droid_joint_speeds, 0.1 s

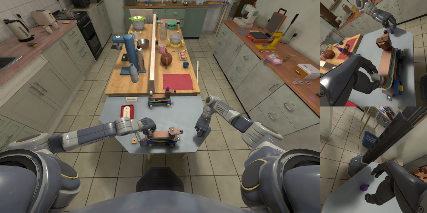R joints 42 54 -90 45 83 -97 -149, 409 -296 64, 0 0 -100, -91 42 0, 57, tips 15 11 124, 24 83 126, 6 83 126, -10 41 66, -21 39 60. L joints 59 57 -120 112 33 -45 24, 364 63 157, 0 0 -100, -64 77 0, 17, tips 15 -30 124, 23 -62 125, 6 -61 125, -10 -42 57, -22 -41 51. Torso joints 763. Base. Head 0 54. Camera 105 -1 794, 58 0 -81, 0 -100 0

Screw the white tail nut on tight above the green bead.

[0.02, 0.00, -0.01, 0.03, 0.00, 0.00, 0.01, 0.41, 0.000, 0.000, 0.000, 0.000, 0.000, 0.000, 0.000, 0.000, 0.000, 0.000, 0.000, 0.000, 0.000, 0.000, 0.000, -0.67, 1.03, -0.31, -0.34, 1.85, 1.05, -1.57, 0.98, 0.000, 0.000, 0.000, 0.000, 0.000, 0.000, 0.000, 0.000, 0.000, 0.000, 0.000, 0.000, 0.000, 0.000, 0.000, -0.001, 0.000, 0.000, 0.00, 0.00, 0.00]
